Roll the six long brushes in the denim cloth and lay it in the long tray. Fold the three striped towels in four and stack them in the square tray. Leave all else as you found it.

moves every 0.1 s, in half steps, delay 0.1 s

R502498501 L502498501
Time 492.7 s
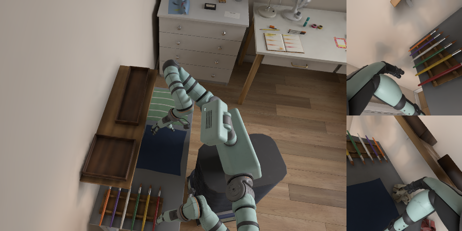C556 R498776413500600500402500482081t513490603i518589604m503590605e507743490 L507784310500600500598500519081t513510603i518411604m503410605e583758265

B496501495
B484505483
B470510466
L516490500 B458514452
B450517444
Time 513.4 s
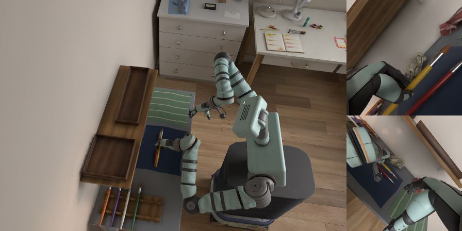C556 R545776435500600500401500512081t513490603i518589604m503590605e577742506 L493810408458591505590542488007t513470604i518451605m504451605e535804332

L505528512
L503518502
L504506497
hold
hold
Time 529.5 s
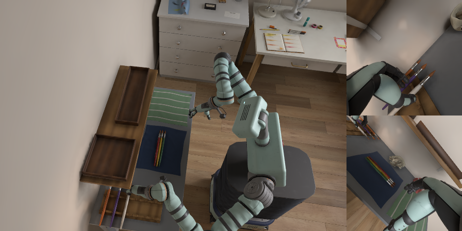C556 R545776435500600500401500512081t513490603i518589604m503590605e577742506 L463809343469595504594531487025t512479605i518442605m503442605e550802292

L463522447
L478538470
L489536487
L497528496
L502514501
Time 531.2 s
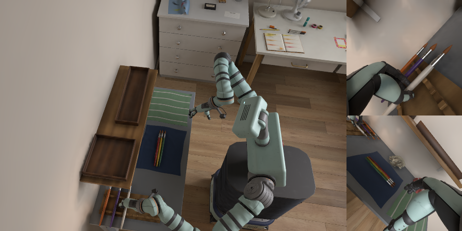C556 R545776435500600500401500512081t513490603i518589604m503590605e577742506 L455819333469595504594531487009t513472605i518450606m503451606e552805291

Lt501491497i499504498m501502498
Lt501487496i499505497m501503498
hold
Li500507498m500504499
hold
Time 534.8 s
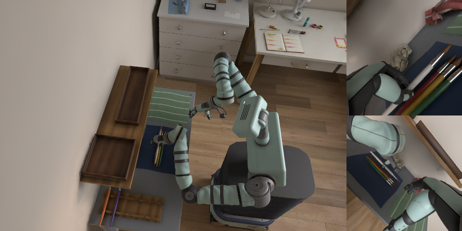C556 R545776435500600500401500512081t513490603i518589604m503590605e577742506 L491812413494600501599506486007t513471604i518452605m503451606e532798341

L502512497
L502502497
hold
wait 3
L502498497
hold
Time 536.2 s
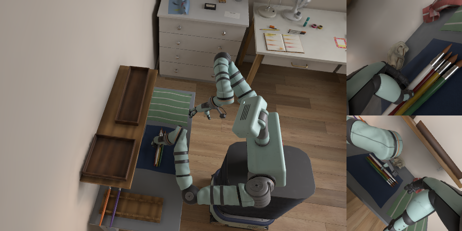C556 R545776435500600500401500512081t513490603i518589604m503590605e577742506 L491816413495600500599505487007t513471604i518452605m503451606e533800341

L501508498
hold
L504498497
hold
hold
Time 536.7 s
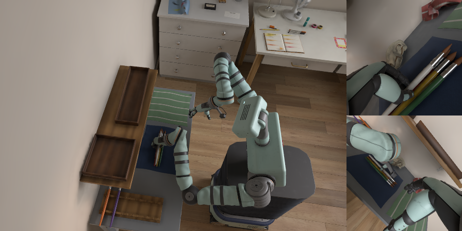C556 R545776435500600500401500512081t513490603i518589604m503590605e577742506 L492818413495600500599505487007t513471604i518452605m503451606e533801341

Lt501493498i499505498m500503498
Lt500497499i500502499m500501499
Lt500501500i500499500m500499500
Lt500501500i500498500m500498500
Lt500502500i500498500m500498500
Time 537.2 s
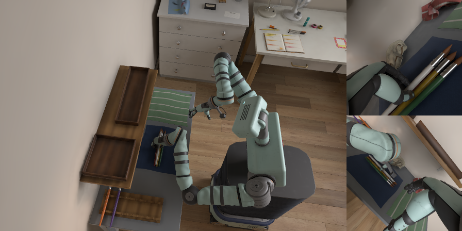C556 R545776435500600500401500512081t513490603i518589604m503590605e577742506 L492818413495600500599505487010t513473604i518450606m503450605e533801341

Lt500502500i500497500m500497500
Lt500505500i500494500m500494500
Lt500505500i500493500m500493500
hold
Lt500503500
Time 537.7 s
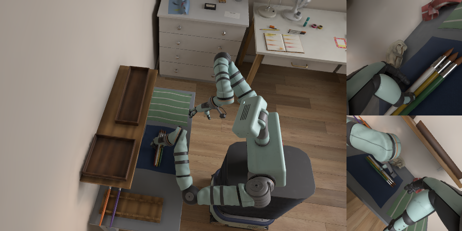C556 R545776435500600500401500512081t513490603i518589604m503590605e577742506 L492818413495600500599505487021t513477604i518444605m503444605e533801341

hold
hold
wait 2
L504484497501500503500
L506470494
L504458480502500505500
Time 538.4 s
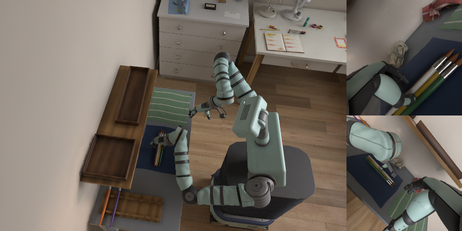C556 R545776435500600500401500512081t513490603i518589604m503590605e577742506 L492816412494600500599506487025t513479604i518442605m503442605e533801341

L501454462501500510500
L492468436502500513500
L483486415502500513500
L478492403503500515500
L476494402501500514500
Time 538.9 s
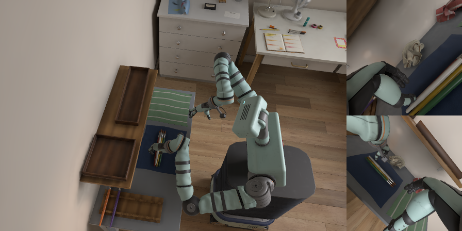C556 R545776435500600500401500512081t513490603i518589604m503590605e577742506 L489808397484599503598517487025t513479604i518442605m503442605e533799329

L476494402501500514500
L477494405501500514500
L471496408502500513500
L462498412501500510500
L446500420
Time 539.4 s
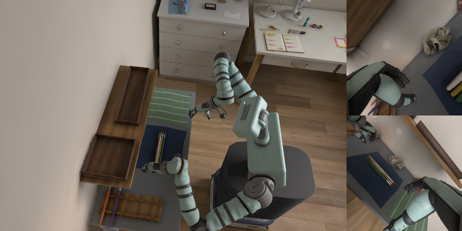C556 R545776435500600500401500512081t513490603i518589604m503590605e577742506 L480808371471596505595529487025t513479604i518442605m503442605e542803305

L435500427
L429500433499500502500
L428500435
L429502433
L431502434
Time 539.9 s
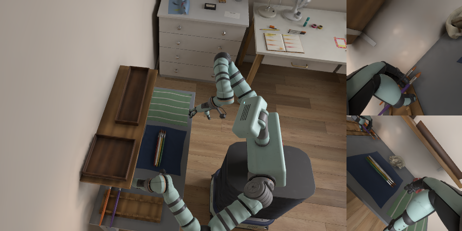C556 R545776435500600500401500512081t513490603i518589604m503590605e577742506 L459809349470595504594531486025t513479604i518442605m503442605e546800297

L430502436
L433506440
L447522455
L467538473
L485538490
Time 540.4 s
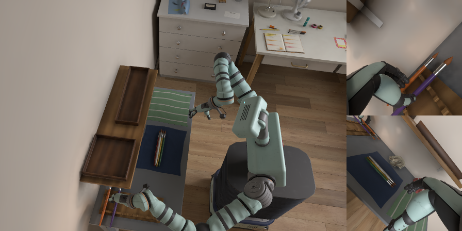C556 R545776435500600500401500512081t513490603i518589604m503590605e577742506 L444813336470595504594531487025t513479604i518442605m503442605e544799299

L497528498
L501512503
L503500504
hold
hold
hold
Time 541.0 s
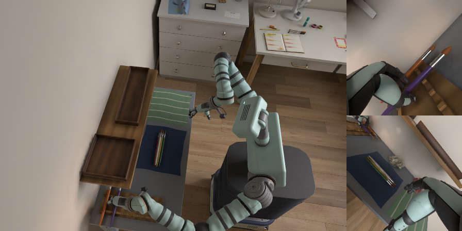C556 R545776435500600500401500512081t513490603i518589604m503590605e577742506 L443819335469595504594531487025t513479604i518442605m503442605e544801300

hold
L503496502
L503496504
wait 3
Lt500494500i500505500m500505500
hold
Li500505500m500505500
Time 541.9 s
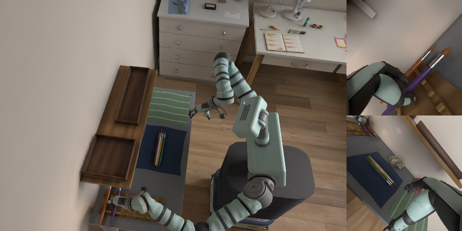C556 R545776435500600500401500512081t513490603i518589604m503590605e577742506 L443819335469595504594531487023t513478604i518443605m503443605e544801300

Lt500495500i500506500m500505500
Lt500496500i500505500m500505500
Lt500496500i500506500m500505500
Lt500501500i500503500m500506500
Lt500496499i500503499m500501499
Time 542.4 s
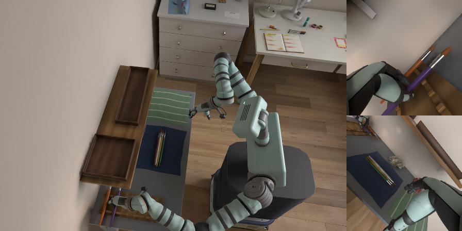C556 R545776435500600500401500512081t513490603i518589604m503590605e577742506 L443819335469595504594531487009t513472605i518450606m503450606e544801300

Lt501491497i499505497m500501498
Lt501487496i499506497m500501498
hold
Li500507498m500503499
hold
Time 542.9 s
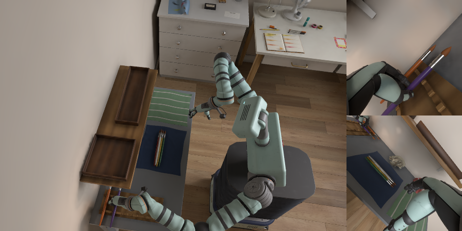C556 R545776435500600500401500512081t513490603i518589604m503590605e577742506 L443819335469595504594531487007t513471604i517451605m503451605e544801300

hold
L504484500
L505472503
L512462511
L526458523
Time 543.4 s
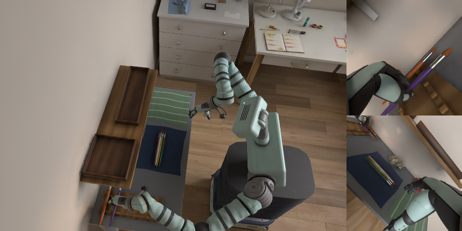C556 R545776435500600500401500512081t513490603i518589604m503590605e577742506 L443816336469595504594531487007t513471604i518451605m503451605e544800300

L542466539e502494492
L555480553e505502491
L563488560502500501500
L565490561
L565490561500500500500
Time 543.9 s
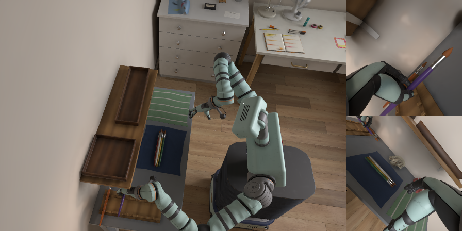C556 R545776435500600500401500512081t513490603i518589604m503590605e577742506 L454810347468595504594532487007t513471604i518452605m503451605e545800297

L564490563499500502500
L562490562
L561492563
L553494569500500500500
L546496574502500501500
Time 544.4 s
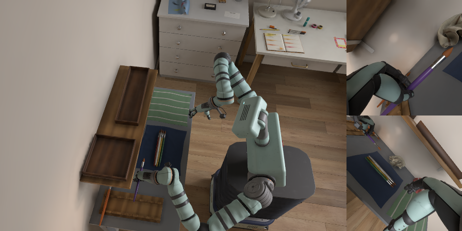C556 R545776435500600500401500512081t513490603i518589604m503590605e577742506 L471808364467594504593533487007t513471604i518452605m503451605e544803300

L542498576
L540498577501500503500
L539498579
L539500579
L539498579501502503500e485506565
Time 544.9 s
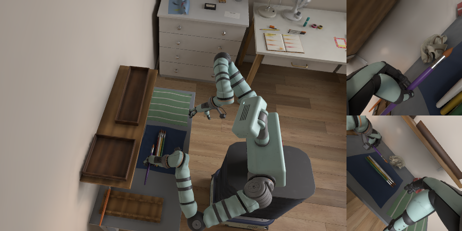C556 R545776435500600500401500512081t513490603i518589604m503590605e577742506 L482808385465594505593535488007t513471604i518452605m503451605e539806315

L540500577e489504565
L540500577e491506570
L539500574501500503500e495508571
L533508564e499510559
L526516549e504510543
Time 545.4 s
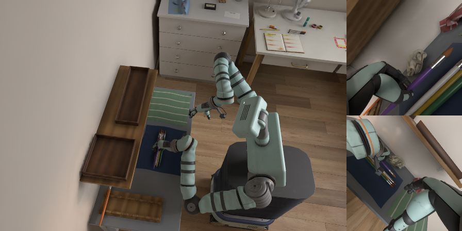C556 R545776435500600500401500512081t513490603i518589604m503590605e577742506 L492809406463593505592537487007t513471604i518452605m503451605e536808333

L516522525e505510519
L508522507
L503512499
hold
hold
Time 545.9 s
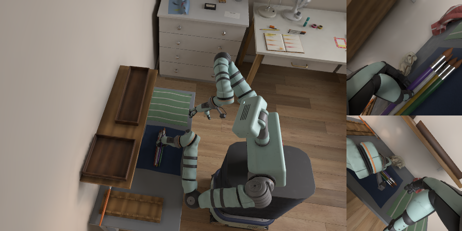C556 R545776435500600500401500512081t513490603i518589604m503590605e577742506 L495814413463593505592537487007t513471604i518452605m503451605e537811339

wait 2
L502496497
L500496496
hold
L502498497
hold
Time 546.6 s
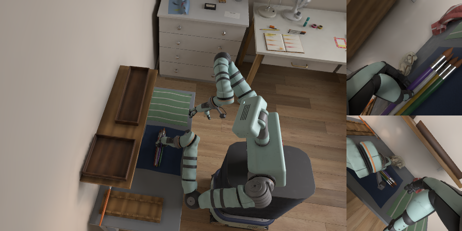C556 R545776435500600500401500512081t513490603i518589604m503590605e577742506 L495814413463593505592537487007t513471604i518452605m503451605e537811338

hold
L503500499500498500500
L503506499500496500500
L505510498500496500500
L505508498500496500500
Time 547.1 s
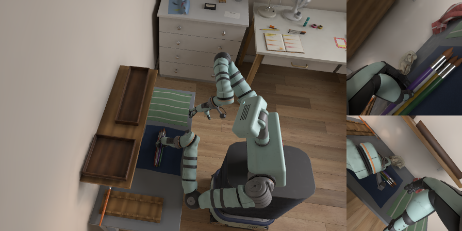C556 R545776435500600500401500512081t513490603i518589604m503590605e577742506 L495816413463593504592537489007t513471604i518452605m503451605e538812339

L503504499
hold
hold
hold
Lt501495499i499504499m500502500
Lt500501500i500501500m500501500
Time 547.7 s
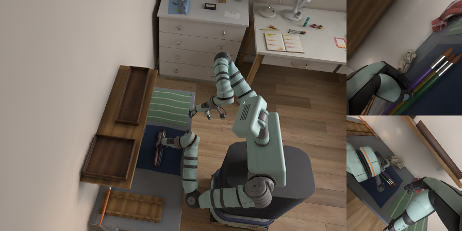C556 R545776435500600500401500512081t513490603i518589604m503590605e577742506 L495817413463593504592537490007t513471604i518452605m503451605e538813339

Li500499500m500499500
Lt500501500i500498500m500498500
Lt500501500i500497500m500497500
Lt500502500i500497500m500496500
Lt500506500i500493500m500494500
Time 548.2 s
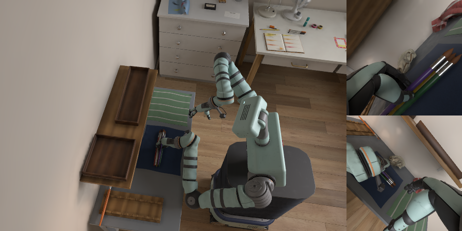C556 R545776435500600500401500512081t513490603i518589604m503590605e577742506 L495817413463593504592537490011t512473605i518449606m503449605e538813339

hold
hold
hold
hold
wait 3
L505484496t500501500i500499500m501499500
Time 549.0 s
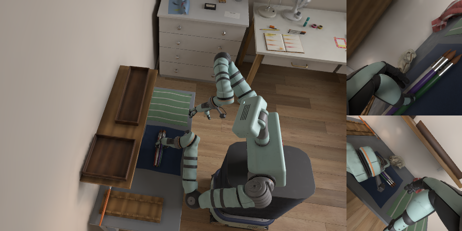C556 R545776435500600500401500512081t513490603i518589604m503590605e577742506 L495817413463593504592537490023t512478605i518442606m503443605e538813339

L505470491502502501500
L502460480500504500500
L496456461500504500500e491478467
L485470437500504500500
L473486416
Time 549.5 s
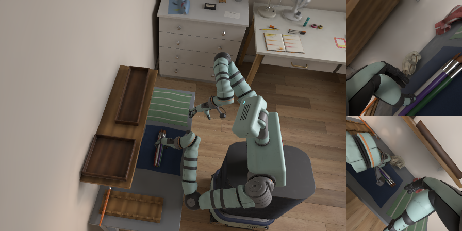C556 R545776435500600500401500512081t513490603i518589604m503590605e577742506 L495810408463593505592537488025t512479605i518442606m504442605e537810336

L469492407
L469492407
L469494407e519484417
L468494409499498497500
L463494411
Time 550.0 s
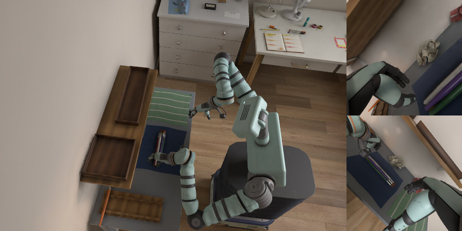C556 R545776435500600500401500512081t513490603i518589604m503590605e577742506 L486808384463593505592537487025t512479605i518442606m504442605e540808313

L453496415
L440498428
L428500440
L423500446
L422500447
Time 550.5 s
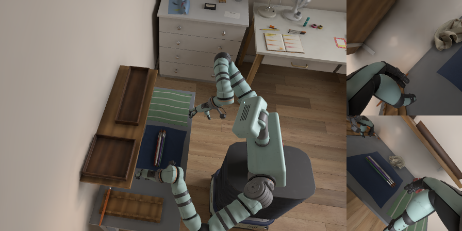C556 R545776435500600500401500512081t513490603i518589604m503590605e577742506 L471808363465593505593536488025t512479605i518442606m504442605e545804299

L422500447
L420500446
L419500448
L421500449
L421502452
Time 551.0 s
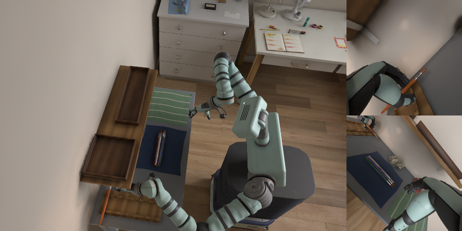C556 R545776435500600500401500512081t513490603i518589604m503590605e577742506 L449809348465593505593536488025t512479605i518442606m504442605e543800301

L425506454
L443522466499500502500
L465538481
L483538493
L497528501
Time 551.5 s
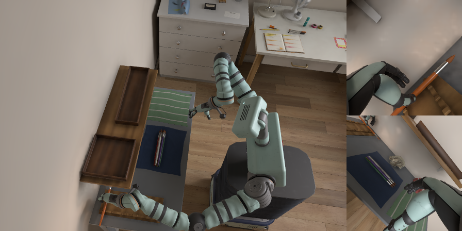C556 R545776435500600500401500512081t513490603i518589604m503590605e577742506 L431815337465593505593536487025t512479605i518442606m504442605e538796310

L503514504
hold
hold
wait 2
Lt501501500
L505498503
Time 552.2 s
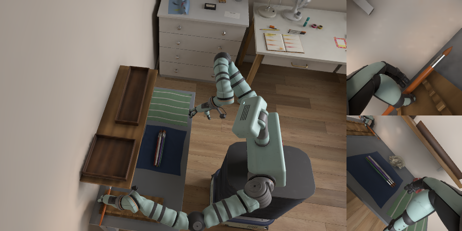C556 R545776435500600500401500512081t513490603i518589604m503590605e577742506 L430819337464593505592536487025t512479605i518442606m504442605e537798311

hold
L503498502
Lt501502500
hold
Lt501499500i500504500m500503500
Lt500497501i500506500m500505500
Li500506500m500505500
Lt500496501i500506500m500505500
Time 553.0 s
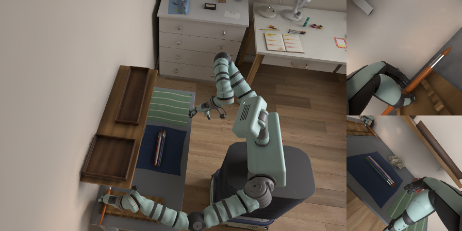C556 R545776435500600500401500512081t513490603i518589604m503590605e577742506 L430819337464593505592536487021t513478604i518444606m504444605e538798311

Lt500495500i500506500m500505500
Lt500494500i500506500m500505500
Lt500493500i500507500m500506500
Lt500499499i500502499m500506499
Lt500495498i499504498m500501499
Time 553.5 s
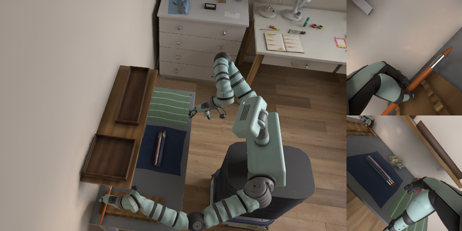C556 R545776435500600500401500512081t513490603i518589604m503590605e577742506 L430819337464593505592536487009t513473605i518451606m504451606e538798311

Lt501490496i499506497m500502498
Lt501485495i499508497
Lm500503499
Lt501488496
Lm500504498
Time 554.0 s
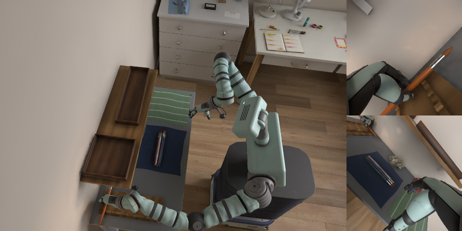C556 R545776435500600500401500512081t513490603i518589604m503590605e577742506 L430819337464593505592536487007t512472604i518453606m504451605e538798311

hold
hold
L504484500
L506472501
L516460509
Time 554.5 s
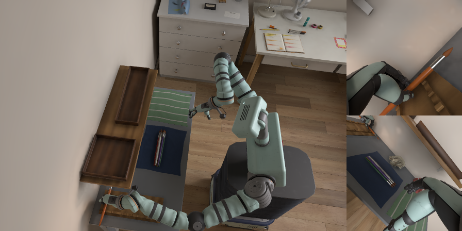C556 R545776435500600500401500512081t513490603i518589604m503590605e577742506 L430818337464593505592536488007t512472604i518453606m504452605e538798311

L529456518
L547466531499500497500
L565480540498500495500e514506476
L572486547501500494500e514506476
L572486547501500494500
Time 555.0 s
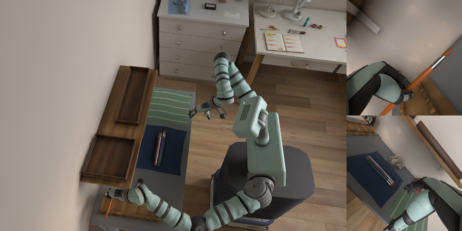C556 R545776435500600500401500512081t513490603i518589604m503590605e577742506 L440810343466594504593535487007t512472604i518453606m504452605e540797305

L571488549
L571488549498502495500
L574488548499502493500
L574488548499500493500
L570488550
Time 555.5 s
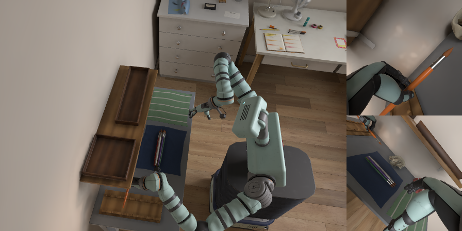C556 R545776435500600500401500512081t513490603i518589604m503590605e577742506 L459807356470595504594531487007t512472604i518453606m504452605e543799301

L567488553501500494500
L559492562500500491500
L547496572499502490500
L540496577498502487500
L536498579498500487500
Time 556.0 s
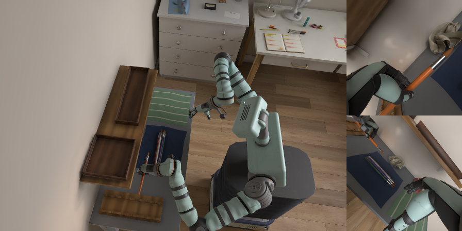C556 R545776435500600500401500512081t513490603i518589604m503590605e577742506 L475806372475597503596525487007t512472604i518453606m504452605e540799306

L534498578499500490500
L535498577499500490500
L535498577500500488500
L535498577500500488500
L534498578499502490500
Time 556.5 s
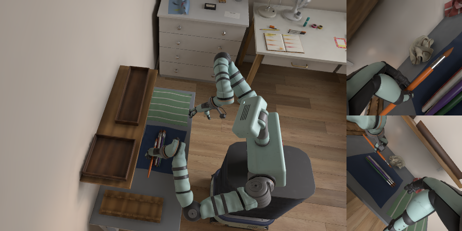C556 R545776435500600500401500512081t513490603i518589604m503590605e577742506 L485806393486599502598514487007t512472604i518453606m504452605e533797324

L533500576500502491500
L531508563500500491500
L524516548499500493500
L513520526
L506522506
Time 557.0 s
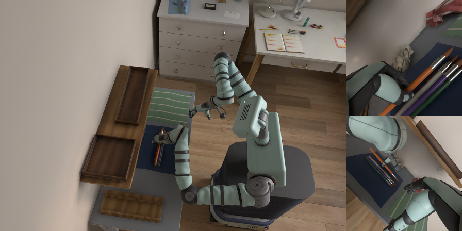C556 R545776435500600500401500512081t513490603i518589604m503590605e577742506 L493809412494600500599506486007t512472604i518453606m504452605e532794340

L502512497
hold
hold
hold
L503498499
L503500499500498500500
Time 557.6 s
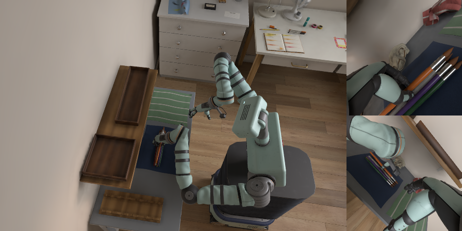C556 R545776435500600500401500512081t513490603i518589604m503590605e577742506 L493812413495600501599505486007t512472604i518453606m504452605e532796341

L501504498500496500500
L501508498502496501500
L503510499502496501500
L503506499500496500500
hold
